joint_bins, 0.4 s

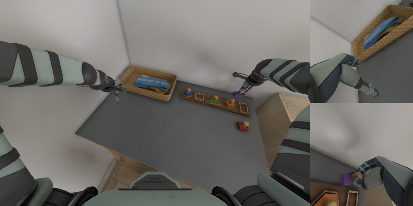R joints 131 34 7 70 36 -12 -8, 593 -517 91, 0 0 -100, 69 -72 0, 16, tips 13 24 104, 18 52 105, 4 52 106, -11 46 102. L joints 154 12 15 117 18 -1 -4, 523 184 130, 0 0 -100, -100 1 0, 81, tips 13 11 103, 18 -85 105, 3 -90 105, -11 -90 103. Torso joints 609. Base. Head 0 52. Camera 130 -1 555, 62 0 -79, 0 -100 0

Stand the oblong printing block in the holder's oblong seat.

154 150 111 153 93 131 75 2 128 129 128 128 127 128 128 128 128 128 128 128 128 128 128 128 128 128 128 254 128 128 128 128 128 128 128 128 128 128 128 128 128 128 128 128 128 128
